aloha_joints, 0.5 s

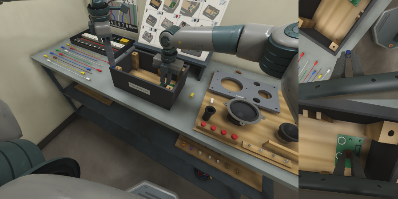R joints 98 -4 -107 72 -77 76 82, 627 124 835, 0 0 -100, -17 -99 0, 15. L joints 127 57 -118 111 109 -87 -5, 534 347 996, 0 0 -100, -81 -58 1, 16. Torso joints 608. Base. Camera 128 29 1329, 60 22 -77, 34 -94 0
[2.213, 0.988, -2.058, 1.945, 1.910, -1.510, -0.089, 0.13, 1.707, -0.062, -1.873, 1.251, -1.340, 1.320, 1.432, 0.12, 0.608, 0.000, 0.000, 0.000]

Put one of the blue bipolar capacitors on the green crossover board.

[2.212, 0.988, -2.058, 1.944, 1.910, -1.511, -0.090, 0.00, 1.704, -0.063, -1.874, 1.248, -1.340, 1.320, 1.430, 0.20, 0.608, 0.000, 0.000, 0.000]
